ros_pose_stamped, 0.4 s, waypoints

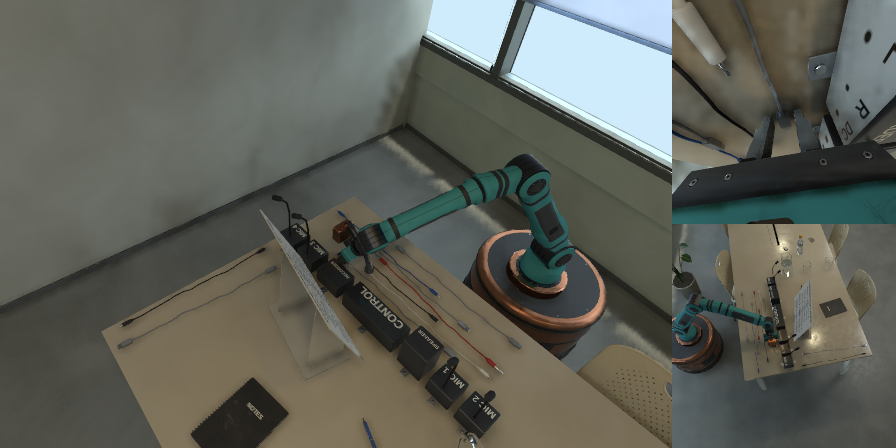R 952 -315 765, 8 -49 -87, 99 17 0, 29. Base. Camera 1573 468 1929, -42 -57 -71, -84 53 7
pose: {position: {x: 0.9516, y: -0.3150, z: 0.7655}, orientation: {x: 0.622, y: 0.739, z: -0.167, w: 0.197}}
gripper: {position: 0.0286}
base: {forward: 0.0000, left: 0.0000, turn_left: 0.000}

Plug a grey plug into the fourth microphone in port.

pose: {position: {x: 0.9510, y: -0.3150, z: 0.7656}, orientation: {x: 0.619, y: 0.742, z: -0.166, w: 0.197}}
gripper: {position: 0.0000}
